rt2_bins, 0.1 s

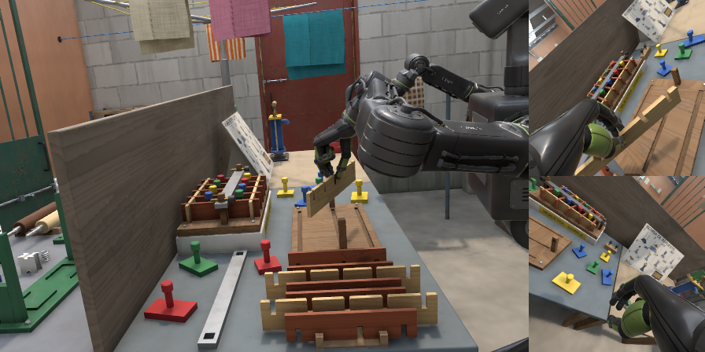R 302 -451 214, 0 0 -100, 100 0 0, 15, tips 15 32 124, 24 62 126, 6 62 126, -10 40 66, -22 39 60. L 420 62 187, 6 -2 -100, -93 37 -6, 3, tips 16 -37 125, 23 -57 125, 6 -54 125, -10 -42 56, -22 -42 51. Base. Camera 304 1047 436, 27 -93 -24, -96 -26 -9

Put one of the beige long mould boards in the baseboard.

0 128 128 128 128 128 128 215 128 128 128 128 128 128 128 128 128 128 128 128 128 128 128 131 109 128 127 127 158 255 128 128 128 128 128 128 128 128 128 128 128 128 128 128 128 128 128 128
